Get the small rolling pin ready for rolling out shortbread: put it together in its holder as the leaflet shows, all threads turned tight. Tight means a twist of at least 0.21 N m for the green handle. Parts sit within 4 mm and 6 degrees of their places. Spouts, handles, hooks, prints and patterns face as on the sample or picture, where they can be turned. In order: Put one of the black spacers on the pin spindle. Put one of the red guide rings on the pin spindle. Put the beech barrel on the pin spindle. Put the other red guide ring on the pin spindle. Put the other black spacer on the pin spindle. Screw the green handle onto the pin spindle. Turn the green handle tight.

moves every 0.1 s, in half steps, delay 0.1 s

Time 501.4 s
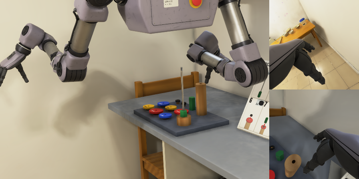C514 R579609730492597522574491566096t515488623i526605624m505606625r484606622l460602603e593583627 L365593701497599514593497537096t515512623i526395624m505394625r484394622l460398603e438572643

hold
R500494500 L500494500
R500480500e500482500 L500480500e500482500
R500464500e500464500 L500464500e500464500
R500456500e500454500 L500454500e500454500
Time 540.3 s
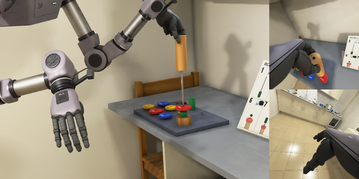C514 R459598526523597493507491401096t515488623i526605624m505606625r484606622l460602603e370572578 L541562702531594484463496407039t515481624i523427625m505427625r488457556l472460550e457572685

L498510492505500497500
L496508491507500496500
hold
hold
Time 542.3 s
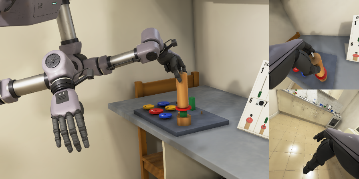C514 R459598526523597493507491401096t515488623i526605624m505606625r484606622l460602603e370572578 L540600699534593490463504407041t515482624i523426625m505426625r488457556l472460550e435577683

Li500499500m500499500
Lt500501500i500499500m500499500
Lt500502500i500497500m500497500
Lt500506500i501494500m500494500r500501503l500501503
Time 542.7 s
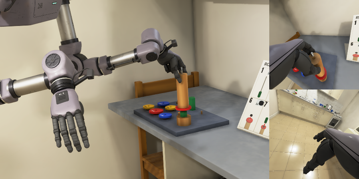C514 R459598526523597493507491401096t515488623i526605624m505606625r484606622l460602603e370572578 L540600699534593490463504407045t515484624i523424625m505424625r488457556l472460550e435577683

Lt500504500r500501505l501502505
L491500504t500501500i500498500m500498500r500501505l501502505
L475500509t500502500i500497500m500497500r500501505l500501505
L459500517r500501505l500501504
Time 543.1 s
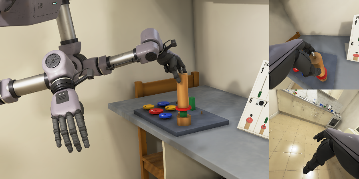C514 R459598526523597493507491401096t515488623i526605624m505606625r484606622l460602603e370572578 L537600700534593490463504407053t515487624i524419625m505419625r488459562l473462556e433578684

L446500524r500501504
L446500524
L455500518l500500501
L473500510r500500501
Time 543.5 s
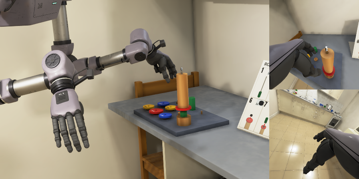C514 R459598526523597493507491401096t515488623i526605624m505606625r484606622l460602603e370572578 L526600704534593490463504407057t514489624i524417625m505417625r489460565l473463559e422578688

L489500504
hold
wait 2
Li500499500m500501500
Lt501506501i501493501m500512496
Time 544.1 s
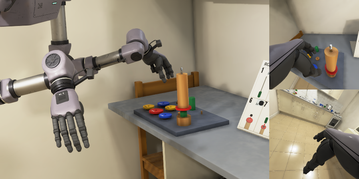C514 R459598526523597493507491401096t515488623i526605624m505606625r484606622l460602603e370572578 L525600704534593490463504407057t514489624i524417626m505418625r489460566l473463560e421578688

Lt500514501i501487501m500530480
Lt501519499i502482499m500535461
Lt500517498m500525459
Li501491498m500510474
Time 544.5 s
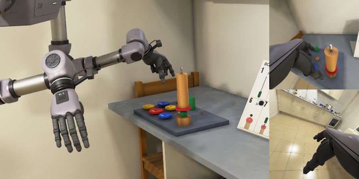C514 R459598526523597493507491401096t515488623i526605624m505606625r484606622l460602603e370572578 L525600704534593490463504407068t515510624i526398625m505456583r489460566l473463560e421578688

hold
Lm500500494
hold
hold
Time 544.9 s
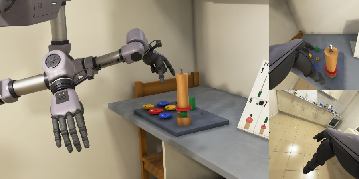C514 R459598526523597493507491401096t515488623i526605624m505606625r484606622l460602603e370572578 L525600704534593490463504407072t515512623i526395624m505456575r489460566l473463560e421578688

L495514515500494500500t500493501i499506501
L489532533498488502500t500490501i499509501
L481552553498482502500t500491501i499508501
L477562564498478502500t500493500i499506500
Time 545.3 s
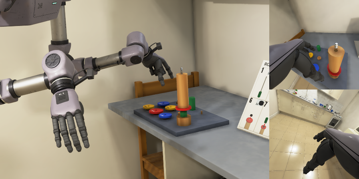C514 R459598526523597493507491401096t515488623i526605624m505606625r484606622l460602603e370572578 L523606711534594492471503404058t515503624i525404626m505456575r489460566l473463560e419578695

L474568569496476501500t500494500i499506500
L472572571496474501500i500503500
L471572574496474503500t500489501i499510501m500500498r500500498l500500499
L472570571496474503500t500499500i500501500m500500499r500501500l500499500
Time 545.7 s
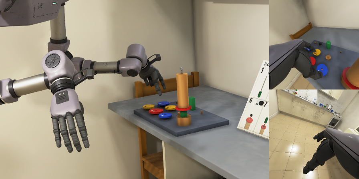C514 R459598526523597493507491401096t515488623i526605624m505606625r484606622l460602603e370572578 L517623728534594496491499400044t515494625i524413626m505456573r489460565l473463559e416576708

L474568571498476502500t500502500m500500501l500500501
L477564564498478502500m500500501r500500501l500500501
L482550549498482502500
L489532533498486502500
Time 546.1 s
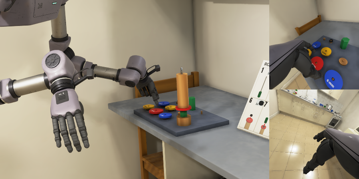C514 R459598526523597493507491401096t515488623i526605624m505606625r484606622l460602603e370572578 L512635740533595500506498400050t515498624i524409626m505456574r489460566l473462560e417574716

L493516516
hold
hold
hold
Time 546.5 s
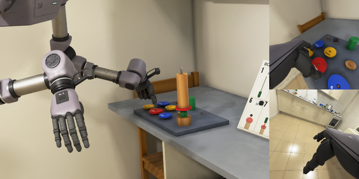C514 R459598526523597493507491401096t515488623i526605624m505606625r484606622l460602603e370572578 L511636742532595500508498400050t515498624i524409626m505456574r489460566l473462560e417574717

hold
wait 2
L500518500
L500536498
L499542496
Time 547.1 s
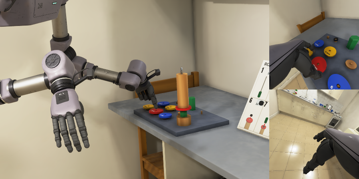C514 R459598526523597493507491401096t515488623i526605624m505606625r484606622l460602603e370572578 L511641741532595500507498400050t515498624i524409626m505456574r489460566l473462560e418574716

L500536498t500498500i500502500
L500524500t500495500i499505500
Lt500495500i499506500
L500502500t500495500i499505500
